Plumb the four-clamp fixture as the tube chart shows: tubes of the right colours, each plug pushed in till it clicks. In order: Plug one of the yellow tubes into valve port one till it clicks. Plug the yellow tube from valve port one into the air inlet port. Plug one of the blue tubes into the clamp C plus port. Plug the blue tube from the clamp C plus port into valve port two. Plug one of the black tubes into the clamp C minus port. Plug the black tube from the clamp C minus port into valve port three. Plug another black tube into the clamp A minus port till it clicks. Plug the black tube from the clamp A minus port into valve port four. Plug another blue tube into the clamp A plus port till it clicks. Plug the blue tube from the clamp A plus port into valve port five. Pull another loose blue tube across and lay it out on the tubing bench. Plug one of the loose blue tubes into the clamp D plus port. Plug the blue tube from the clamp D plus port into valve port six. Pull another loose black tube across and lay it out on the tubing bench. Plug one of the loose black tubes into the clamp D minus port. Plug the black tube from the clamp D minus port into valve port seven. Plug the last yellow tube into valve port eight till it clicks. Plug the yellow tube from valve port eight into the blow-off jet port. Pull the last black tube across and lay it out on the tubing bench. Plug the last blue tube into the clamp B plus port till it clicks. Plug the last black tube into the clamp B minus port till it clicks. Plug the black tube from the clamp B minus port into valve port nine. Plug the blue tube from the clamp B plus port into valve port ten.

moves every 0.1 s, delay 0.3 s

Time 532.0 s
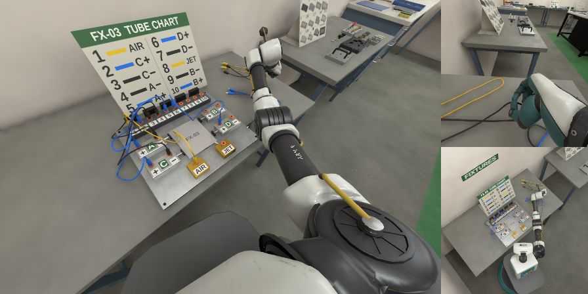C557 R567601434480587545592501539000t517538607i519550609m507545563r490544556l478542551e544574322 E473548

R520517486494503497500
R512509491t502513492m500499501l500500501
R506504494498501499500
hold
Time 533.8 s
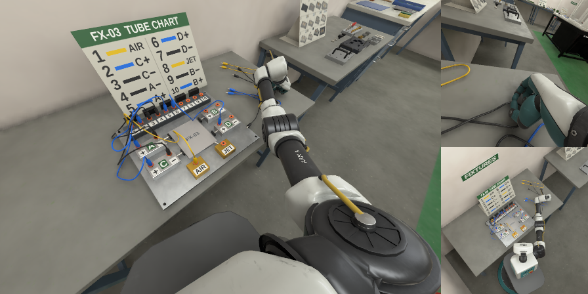C557 R583617424490594532595500531000t517538607i519550609m507545562r490544555l478542551e551579320 E473548

hold
R499499497t502511494i503490492r500499501
Rt500499502i500503501m500500503r499500503l500499501
Rt498484507i497523507m500499509r500498505l501498504
Rt497475508i496534508m500499507r500498506l501497508
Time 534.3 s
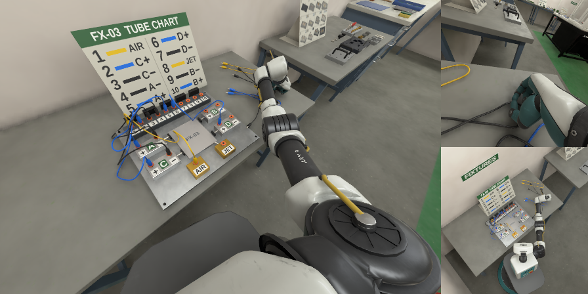C557 R583617424490594532595500531000t517538607i519550609m507545562r490544555l478542551e551579320 E473548

Rt497476506
R499500497t497479503i498522502m500500505
R500501498t496482502i498514501r500500502
R500500498t496485501i499511500r500500502l500500501
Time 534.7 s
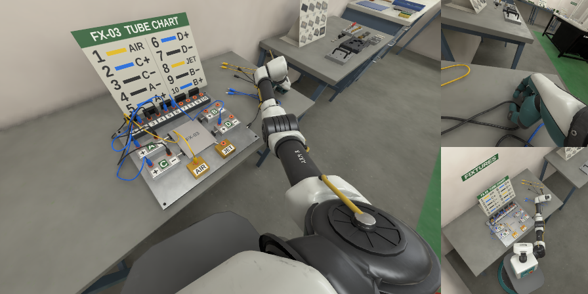C557 R583616424490594533595500531020t516523614i516573616m507544570r490541561l479539556e551579320 E473548

R499497498t496488500r500500502
R498495497t496492500i500496500r500500502
R498492498t500496500i501493500
R499488498t503503501r500499501
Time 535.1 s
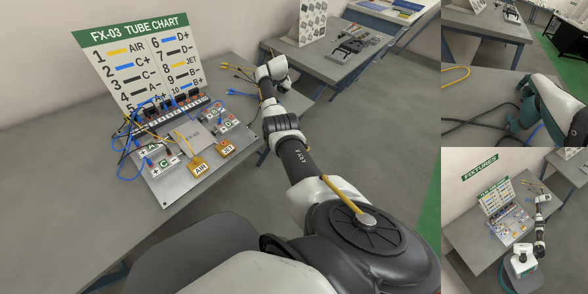C557 R583615424489594533595500531045t514507616i514591617m507544574r490541563l478539559e551578321 E473548

R500485497t503508500r500499501
R500485497t502508500i500499500
R500484498
R500482498
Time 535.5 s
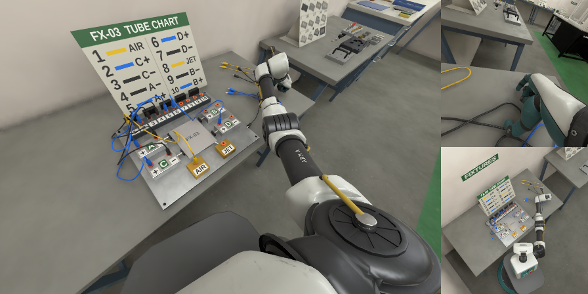C557 R582613424490594532595500531049t513501616i515586617m507544574r490541565l478539560e551578320 E473548

R500480498
R500480498
R500482498
R499485498
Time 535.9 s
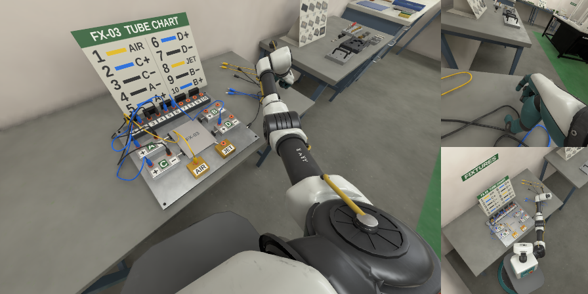C557 R583607424490594532595500531041t515509616i515585617m507544574r490540566l478539560e551576321 E473548

R499489498
R499493498
hold
R500497498
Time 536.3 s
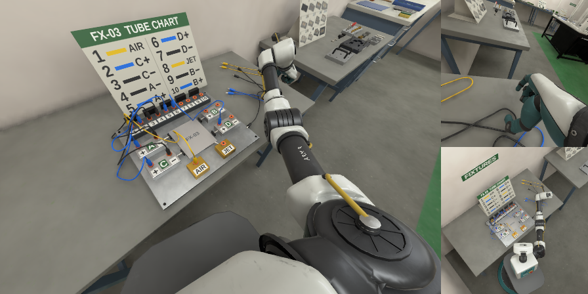C557 R583601424490594532595500531041t515509616i515585617m507544574r490540566l478539560e551574322 E473548

hold
hold
R499485497t501510492i501488491
R499472497500499500500t502512490
R498465496498491499500t501511491i501489492
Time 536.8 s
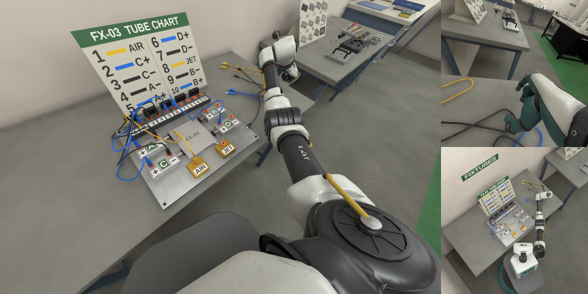C557 R583600424490594532595500531041t515509616i515585617m507544574r490540566l478539560e551574322 E473548

R496468495494482497500t501507497i501493498
R496471494493475496500t501509499
R495474494492472495500i501495500
R495479493493471494500t500501500i500498499
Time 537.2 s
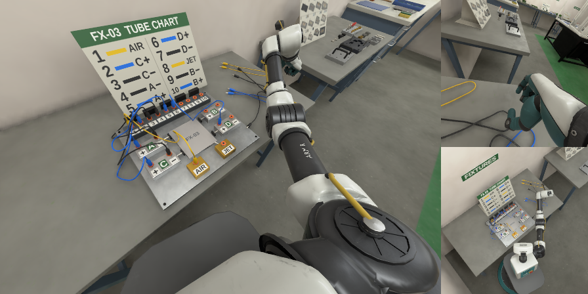C557 R582590423488595529592500538022t516521607i517572608m507544574r490540566l478539560e552571323 E473548

R493483493493471494500t500503498i502490496m500500498r500501498l501500498
R493488491494471493500t500499500i500498500m499500500r500501500l501500500
R492490491495471492500t500501500
R491494490496471492500t501508498i501494499m500500499r500500499l500500499
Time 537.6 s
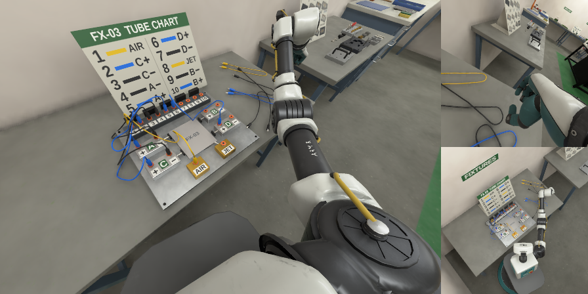C557 R580581420487599512567500574012t517527606i518566607m507544574r490540566l478539559e556567324 E473548

R491495490496471492500t500501501i499501501m500500501r500499501l500500501
R492496490497471491500t500499501
R491497490498471491500t500496501i499505501m500500501r500500501l500500501
R490498490499471491500
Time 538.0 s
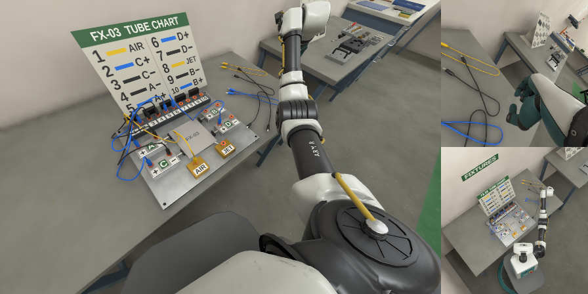C557 R577578417496600502532500595004t518532605i518560606m506543573r490540565l479539559e559568323 E473548

R490498490500471491500
R491498489501471491500
R491498489502470491500
R491497489503471492500
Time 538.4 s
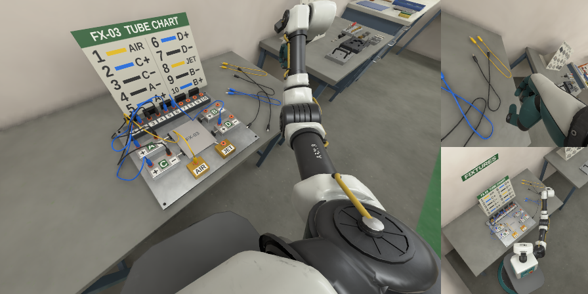C557 R574578413509600501491500600010t517529606i517565607m506543574r490540566l479539560e562570321 E473548

R490497489504471492500
R490498489505471492500
R491499489505471493500
R491499489506471494500
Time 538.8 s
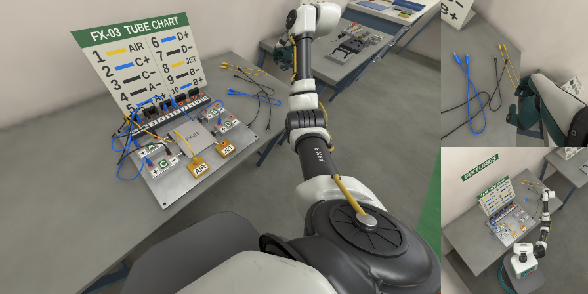C557 R571578411519598509456500590011t517529606i517565607m506543574r490540566l479539560e566572319 E473548

R491499489507471495500
R492500490507472495500
R493502490508472496500
R493504491508473497500
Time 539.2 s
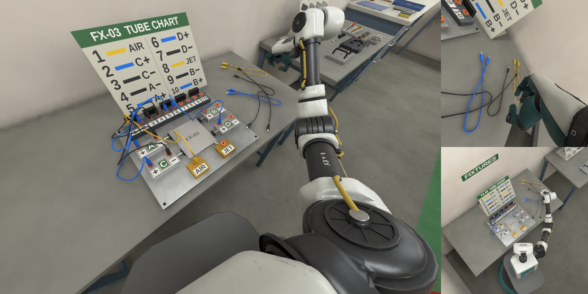C557 R566578407521594528420500560011t517529606i517565607m506543574r490540566l479539560e576575314 E473548

R494506492507476498500
R495506493506481499500
R496506495504486500500
R498503496502492500500
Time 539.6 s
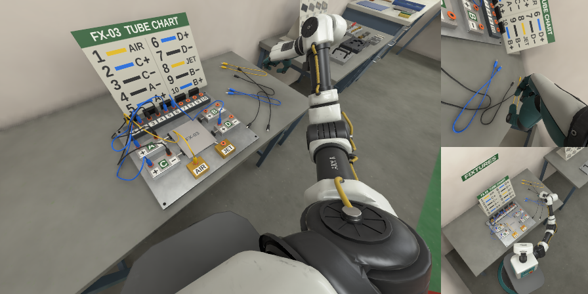C557 R563580405512588545404500526011t517529606i517565607m506543574r490540566l479539560e583574310 E473548

hold
hold
hold
B500499501
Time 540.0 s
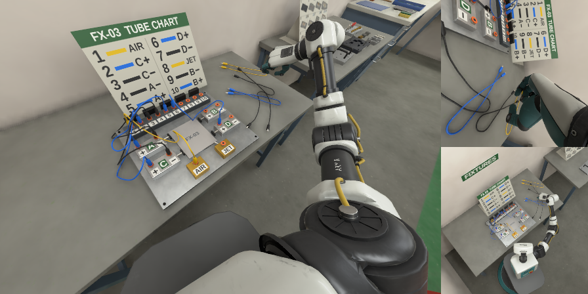C557 R562582404507587549401500513011t517529606i517565607m506543574r490540566l479539560e585574309 E473548

B499494505
B498488510
B498482515
B498476520
B497470526
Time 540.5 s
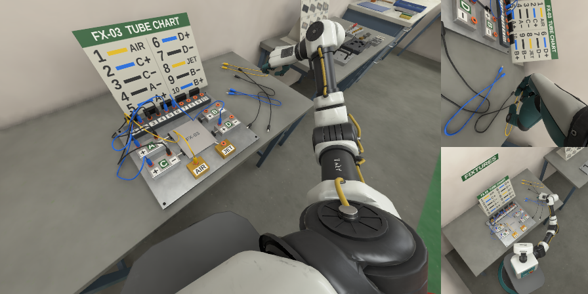C557 R562582404507587549401500513011t517529606i517565607m506543574r490540566l479539560e586574308 E473548

B496465530
B496460534
B496457536
B496454539
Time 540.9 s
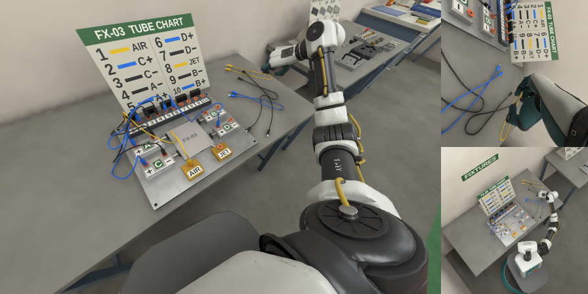C557 R563582404507587549401500513011t517529606i517565607m506543574r490540566l479539560e586574309 E473548

B495451541
B495449543
B495449544
B496449543
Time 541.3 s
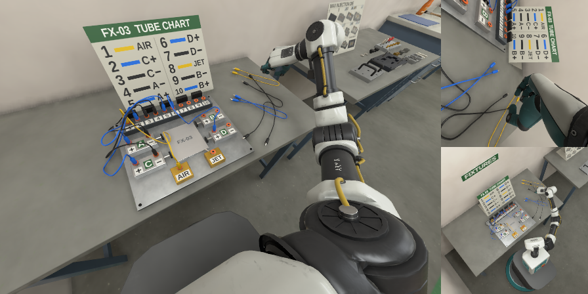C557 R562582404507587549401500513011t517529606i517565607m506543574r490540566l479539560e586574309 E473548

B496450543
B496452541
B495453540
B496457536
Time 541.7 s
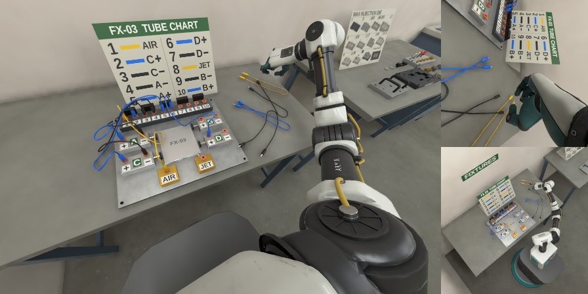C557 R562582404506587549401500513011t517529606i517565607m506543574r490540566l479539560e584574307 E473548

B496461533
B496465530
B497471526
B498477520
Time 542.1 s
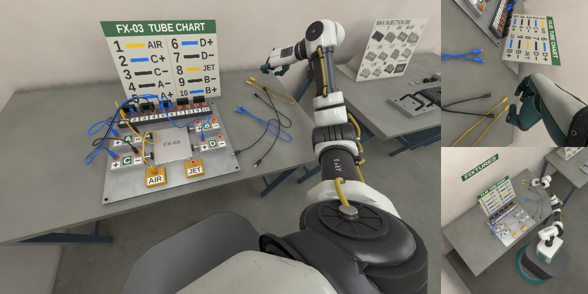C557 R562582404506587549401500513011t517529606i517565607m506543574r490540566l479539560e585574308 E473548

B498482515
B498488510
B499494505
R499497498
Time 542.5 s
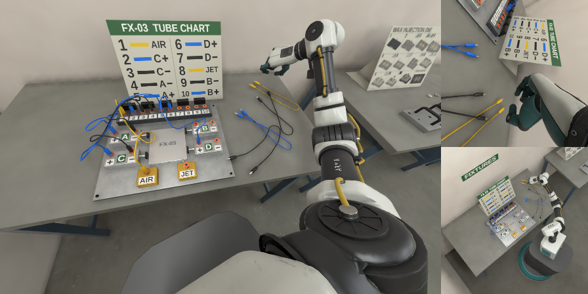C557 R562582403507587549401500513011t517529606i517565607m506543574r490540566l479539560e584574308 E473548

hold
hold
hold
hold
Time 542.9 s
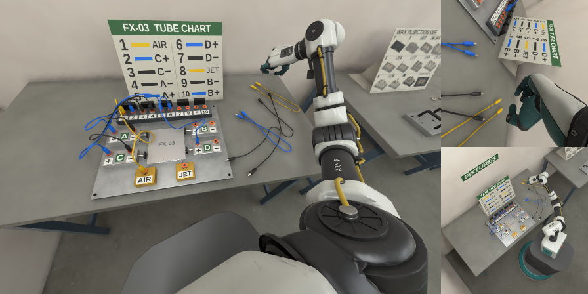C557 R562582404507587549401500513011t517529606i517565607m506543574r490540566l479539560e585574309 E473548

hold
hold
R498502497502495500500
R498507495504489500500
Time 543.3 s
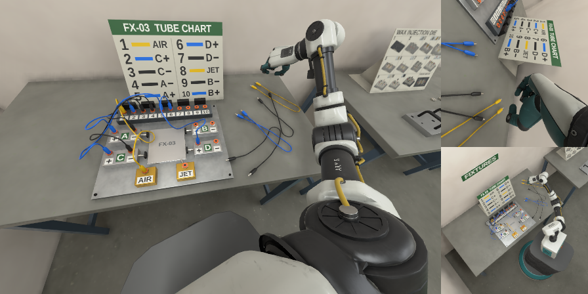C557 R562582404506587549401500513011t517529606i517565607m506543574r490540566l479539560e585574309 E473548

R498515494506483500500
R497521493507478500500
R496526493508475501500
R496529493508474502500
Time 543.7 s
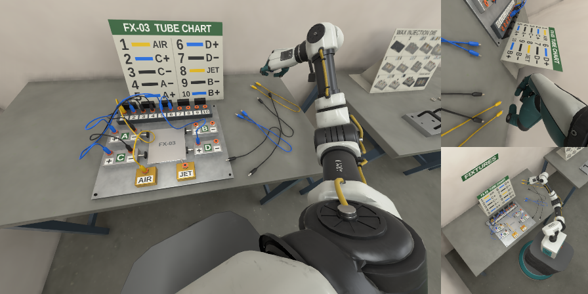C557 R561585403501585553400500503011t517529606i517565607m506543574r490540566l479539560e587574308 E473548

R498527494508477502500
R499524495506481502500
R499521496504489501500
R498519496
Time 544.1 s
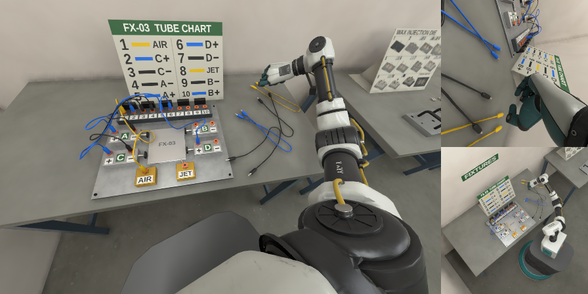C557 R559597401478578559406500466011t517529606i517565607m506543574r490540566l479539560e587576306 E473548

R500513496500499500500
R500505497
R500500498
hold
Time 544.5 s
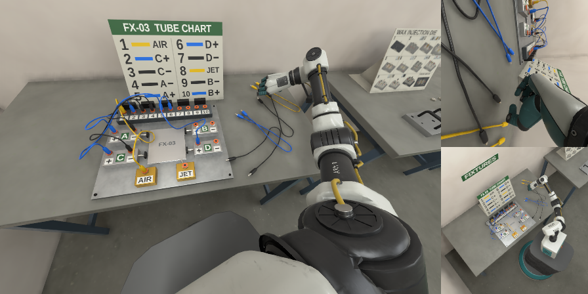C557 R559606400471575559410500456011t517529606i517565607m506543574r490540566l479539560e586578306 E473548

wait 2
R500505499500498500500
R500512499500495500500
R500515500500494500500
R500514499500494500500
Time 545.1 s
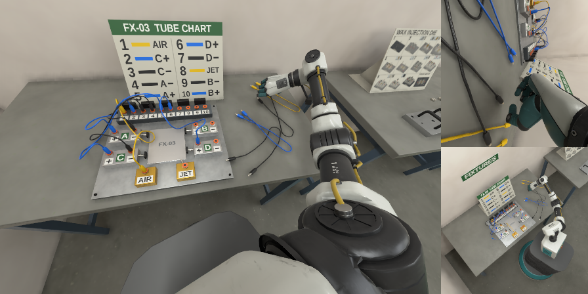C557 R559606400471576559410500456011t517529606i517565607m506543574r490540566l479539560e585578307 E473548

R499513498500496500500
R499511498
R499507498
R500505498t500505500i500495500
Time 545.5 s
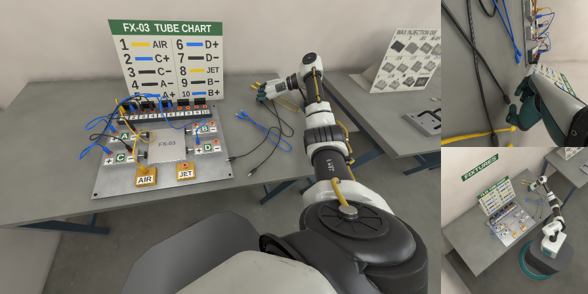C557 R559613400466575556414499449011t517529606i517565607m506543574r490540566l479539560e579578311 E473548

R500503498
R499501498
Ri500495500
hold
